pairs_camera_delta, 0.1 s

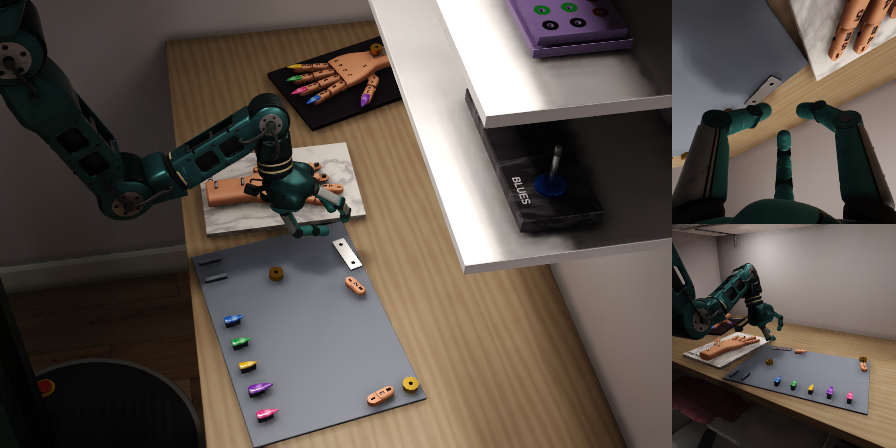R -8 -12 1831, 63 46 63, 59 -80 0, 35, tips 0 -26 152, 22 13 152, -22 13 152. Base. Camera 1389, 0 -70 -72

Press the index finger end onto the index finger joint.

position x=+8 y=+15 z=-14 rotation rx=+10.5 ry=+10.7 rz=+10.0 thumb thumb_x=+0 thumb_y=+0 thumb_z=+0 index index_x=+0 index_y=+0 index_z=+0 middle middle_x=+1 middle_y=+0 middle_z=+0 | base forward=+0 left=+0 turn_left=+0.0
